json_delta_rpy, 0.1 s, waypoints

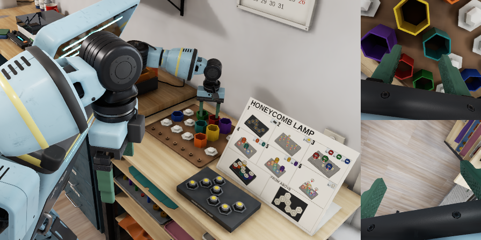R 350 -254 499, 0 0 -100, 0 100 0, 110. L 470 600 95, 1 -1 -100, -100 -3 -1, 56. Base. Camera 509 -712 927, -10 83 -55, 99 15 4

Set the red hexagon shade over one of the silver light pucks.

{"right": {"position": {"x": 0.0, "y": -0.1, "z": 0.3}, "rotation": {"roll": -0.1, "pitch": 0.0, "yaw": 0.0}}, "left": {"position": {"x": 20.6, "y": 59.7, "z": -11.2}, "rotation": {"roll": 0.4, "pitch": 0.0, "yaw": 5.3}}, "base": {"forward": -0.2, "left": -0.1, "turn_left": 0.0}}
